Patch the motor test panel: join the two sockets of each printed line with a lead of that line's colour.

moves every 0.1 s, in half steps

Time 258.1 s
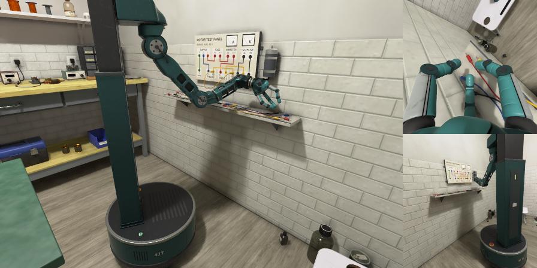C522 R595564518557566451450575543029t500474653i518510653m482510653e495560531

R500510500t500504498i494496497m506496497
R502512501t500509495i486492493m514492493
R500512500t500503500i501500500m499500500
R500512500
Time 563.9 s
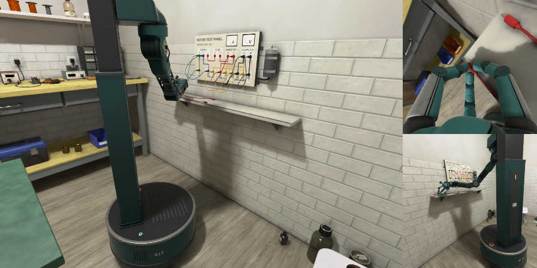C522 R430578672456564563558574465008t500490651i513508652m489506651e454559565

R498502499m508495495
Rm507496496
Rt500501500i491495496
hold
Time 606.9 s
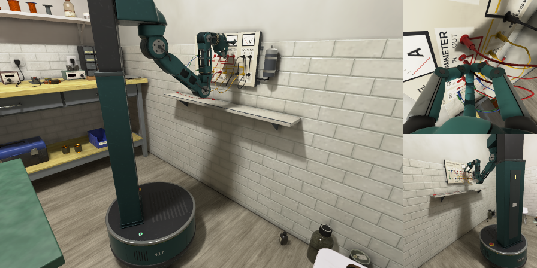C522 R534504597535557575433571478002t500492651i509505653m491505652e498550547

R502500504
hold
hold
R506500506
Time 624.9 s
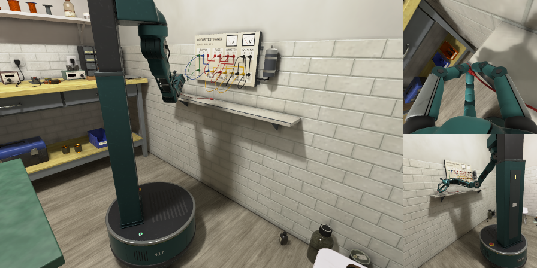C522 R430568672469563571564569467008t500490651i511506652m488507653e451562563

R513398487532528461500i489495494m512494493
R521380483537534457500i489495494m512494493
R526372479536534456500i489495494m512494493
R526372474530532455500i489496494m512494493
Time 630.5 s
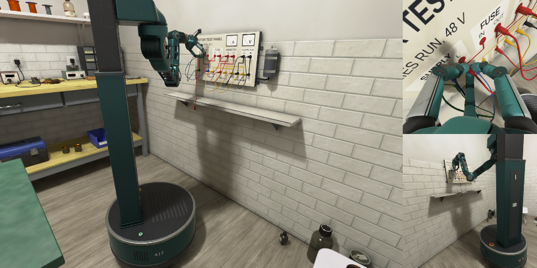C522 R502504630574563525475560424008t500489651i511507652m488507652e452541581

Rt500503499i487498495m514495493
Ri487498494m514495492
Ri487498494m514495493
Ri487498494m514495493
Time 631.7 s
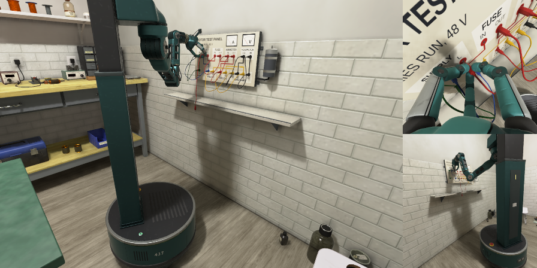C522 R503504631574563525475560424007t500490651i511506652m488507652e453540581

hold
R498500499
R496500495
R495498497
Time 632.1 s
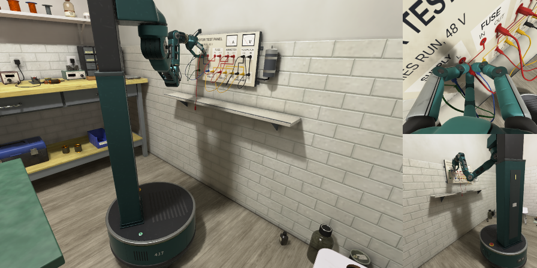C522 R502504630574563525475560424007t500490651i511506652m488507653e452541581

R496496499
R499496502
R501498503
R505500503
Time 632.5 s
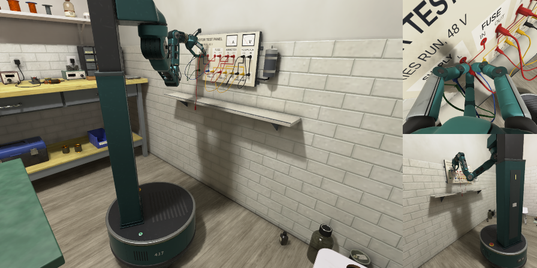C522 R502503631574563525475560424007t500490651i511506652m488507653e452540582

R505502503
hold
hold
hold
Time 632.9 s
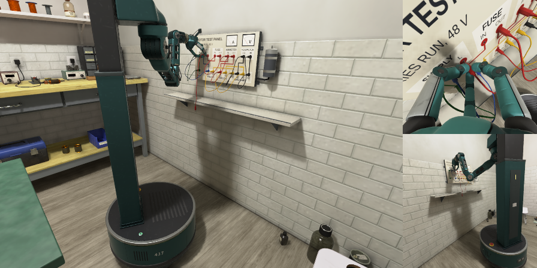C522 R502503631574563525475560424007t500490651i511506652m488507653e453540582

R502500501
hold
hold
R503500502
hold
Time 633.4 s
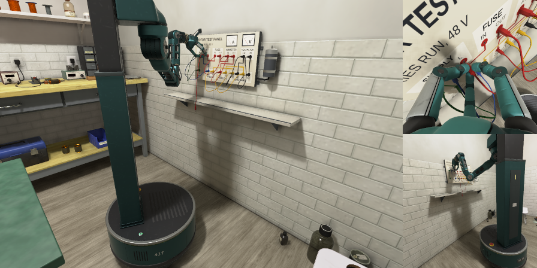C522 R503503631574563525475560424007t500490651i511506652m488507653e453540582

hold
R502502501
hold
hold
hold
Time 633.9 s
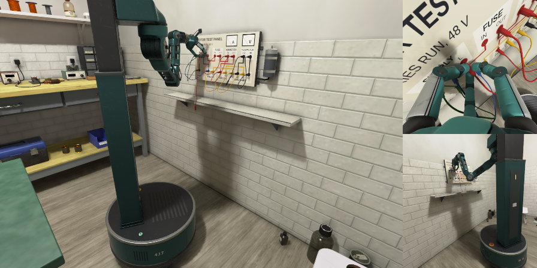C522 R503503631574563525475560424007t500490651i511506652m488507653e453540582

R507502504504498498500
R512504508506496494500
R510504507
R508504505501498498500
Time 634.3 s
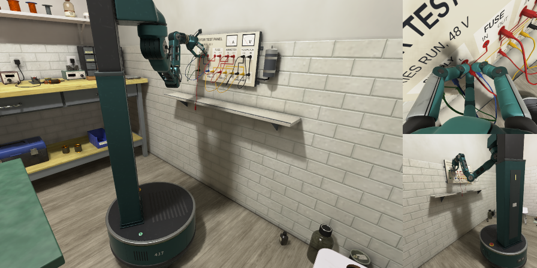C522 R503503632575560528478562425007t500491651i511506652m488507653e453542580

hold
hold
hold
R511504509
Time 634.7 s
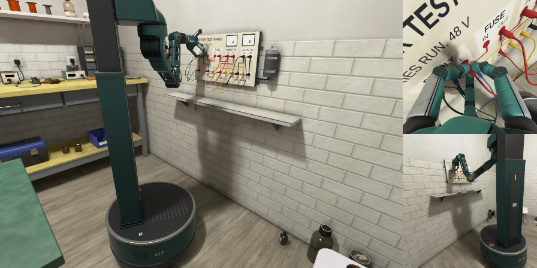C522 R503503632575560529479563425007t500491651i511506652m488507653e454542580

R514506512
hold
R512504508
hold
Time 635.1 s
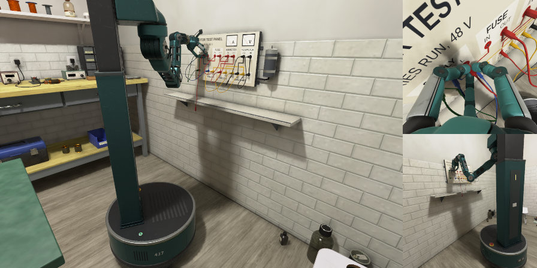C522 R504504633575560529479562425006t500492650i511506652m488507653e454542580

hold
hold
R503502502
R498500499t500499500i493496497m508495496
R498498499t500494501i500500499m501499498
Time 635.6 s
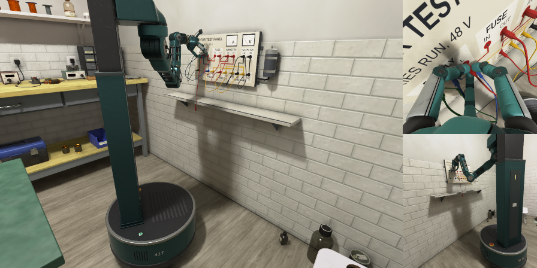C522 R504504633575560529479563425007t500491650i511507652m488507653e454542580

R497496501t500491502i504502500m497502499
R497494501501500498500t500491502i504502500
R494494498504498498500t500495502i504502501m497502500
R488500490506496494500t500499501i502501501
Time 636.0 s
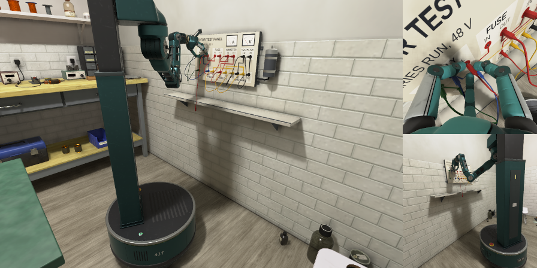C522 R503503632575558530480564426019t500482653i515509652m485509652e453542580

R484508480508494491500
R490512482508494491500
R498510489506496494500m500500501
R502506497m501500500
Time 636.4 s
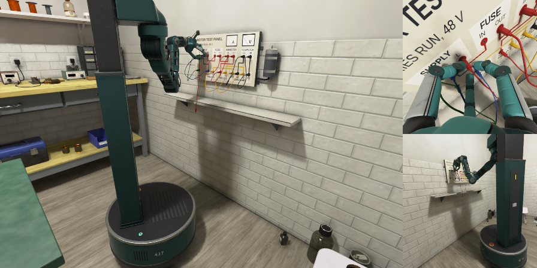C522 R502505629577553536486569429020t500482653i516509653m484509653e452549576

hold
R500502500500500500500
Rt500504500i497498500m503498500
R500500500t500506500i495497500m504498500
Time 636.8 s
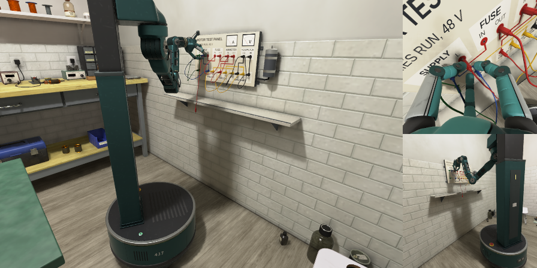C522 R502505630577553536486569429016t500485653i515508653m485508653e452549575

Rt500506500i495497500m504498500
Rt500506500i494497500m505497500
Ri494497500
Rt500500499i494497499m505497500
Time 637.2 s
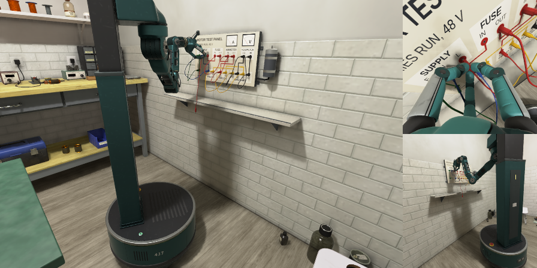C522 R502505630577553536486569429005t500490654i509505654m489506653e452549575

Rt500507497i493496496m506496497
Rt500510496i490494494m509495495
Ri490494493m510494493
R503500502t500507497i492495495m508495495
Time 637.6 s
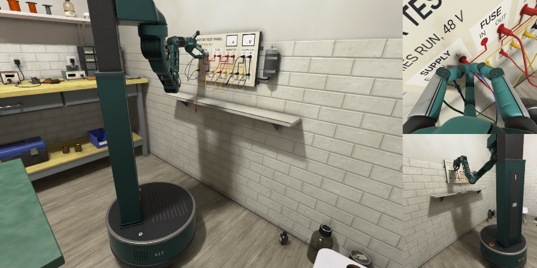C522 R502505630577553536486569429002t500492653i508505653m491505653e452549575

R507498504
R511498509
R516500513
R519502515
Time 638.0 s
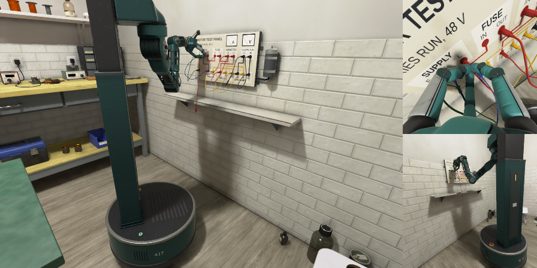C522 R502504630577553536486569429001t500494652i508505653m491505652e453548576

R521506519
R521506519
hold
R521508516
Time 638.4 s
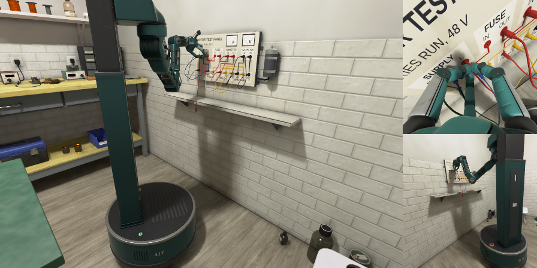C522 R503504632577553536486569429001t500494652i508505652m491505652e453548576

hold
hold
R519508515
R522508517
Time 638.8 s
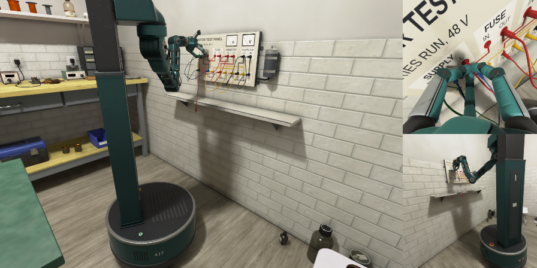C522 R503504632577553536486569429001t500495652i509505652m491505652e454548576

R524508518
hold
hold
hold
hold
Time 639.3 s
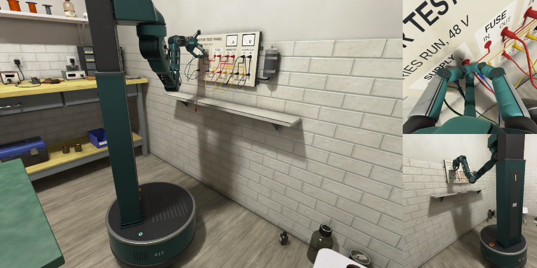C522 R503504632577553536486569429001t500495651i509505652m490506652e454548576

R513508509
R504504501t500503498
R503504499t500499499i495497497m504497497
R503502499t500492500i503501499m498501499
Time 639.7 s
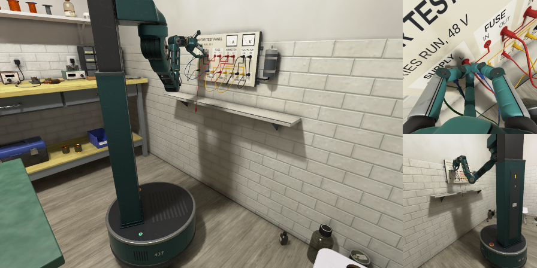C522 R503504632577553536486569429002t500493651i508505652m490505652e453548576

Rt500488501i507504500m494504500
R503500499t500489501i508505500m493504501
R500498500t500494501i507504501m493504502
R496494499i503502501m497502501
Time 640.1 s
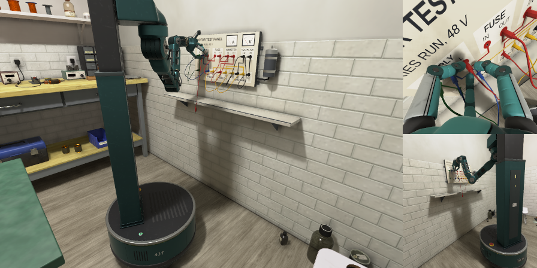C522 R503504632577553536486569429020t500481652i516509652m484509652e453548576

R492492497m499500500
R489490495
R486490493
R480490490497498498500t500498500i502501500m498501500
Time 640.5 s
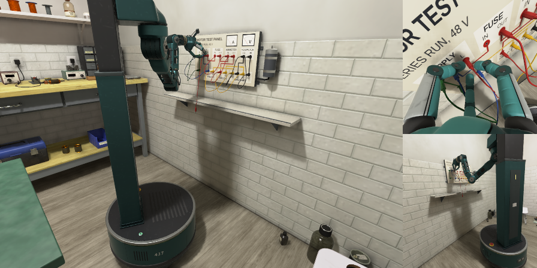C522 R500502630577553536486569429022t500481653i517510653m483510652e452547577

R466490478488496492500t500497500m497502500
R449490462478492486500i502501500
R431500448465484477500
R420516443452478471500
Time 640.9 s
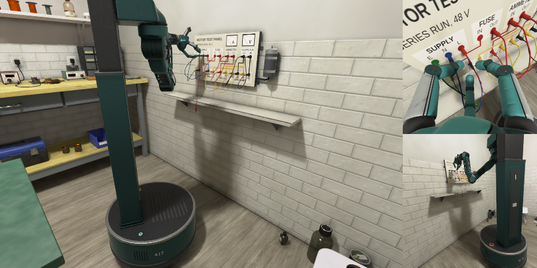C522 R491501623580550533498558418027t500478653i519511653m481511652e444547577

R420540448444474466500
R421558456439470465500
R429576466438468464500
R440584475438466464500
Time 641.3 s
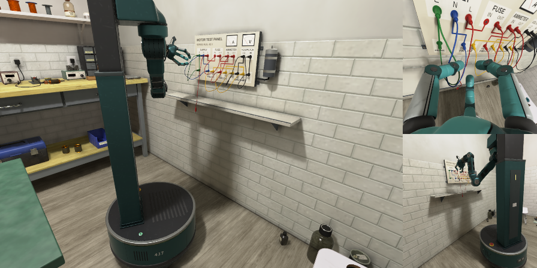C522 R473514613586540532531509405028t500478653i519511653m480511652e432556569

R454590482438466464500
R469592489440466463500
R486596493442464465500
R499598494444460466500
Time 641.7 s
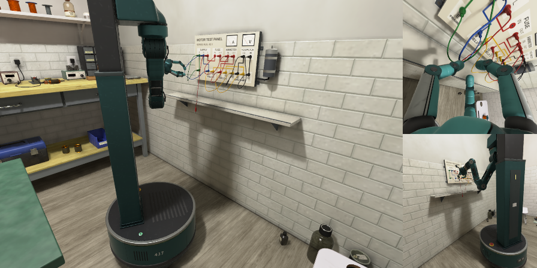C522 R467534611586532540550459424028t500478653i519511653m480511652e432568553

R512600493446458465500
R519604489446456465500
R524606482448454466500
R524606478449452469500
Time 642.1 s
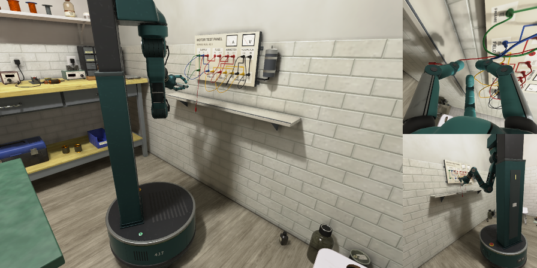C522 R470553609580528553553426459028t500478653i519511653m480511652e440578533

R526604479448450471500
R529600481448450471500
R536594488448450473500
R542588494450454477500
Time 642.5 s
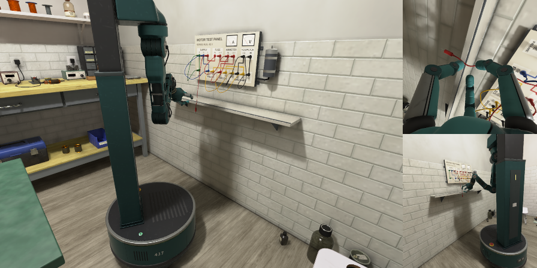C522 R476575605564536568541409510028t500478653i519511653m480511652e444581517

R540572497460462484500
R534554499471472490500
R520528499482486495500
R507508500
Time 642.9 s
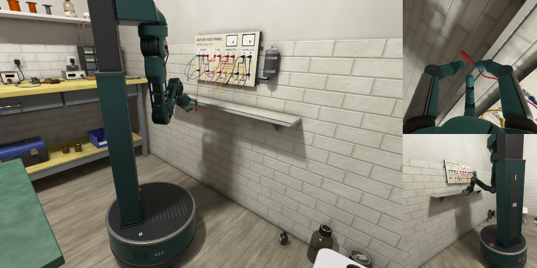C522 R483588605552547571528412538028t500478653i519511653m480511652e445581516

hold
hold
hold
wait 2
R502508511504506498500t500501500m501499500
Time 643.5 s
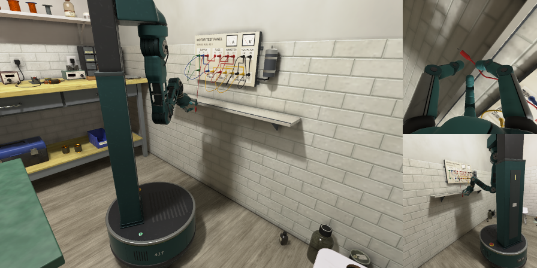C522 R483587605553547571528412538028t500478653i519511653m480511652e445581517

R506516520508512498500t500504500i497498500m502499500
R510524528510516499500t500503499i497498499m502499499
R514528533510518499500t500506497i492495496m507496497
R518524531506512499500t500501500i499499500m501500500
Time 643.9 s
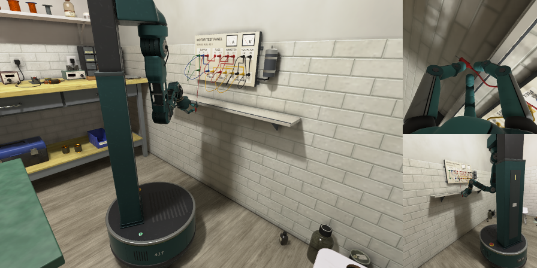C522 R486593611562541567531409528017t500483651i514508651m485509651e445580518

R518516524t500503499i496498499m503498499
R511508512t500505498i494496497m506496497
Rt500498501i502501501m499500501
Ri505503503
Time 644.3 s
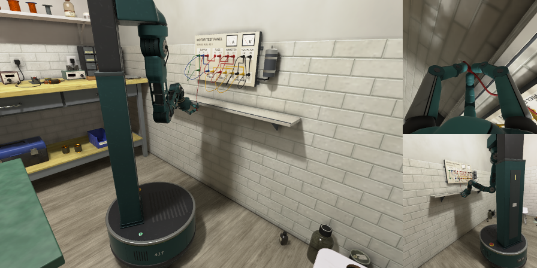C522 R488594614562541567531409528010t500486650i511506650m488507650e446580521

Rt500498502i503501503m497501503
Rt500504500i498499501m502499501
Rt500505500i497498500m503498500
Rt500505500i496498500m504497500
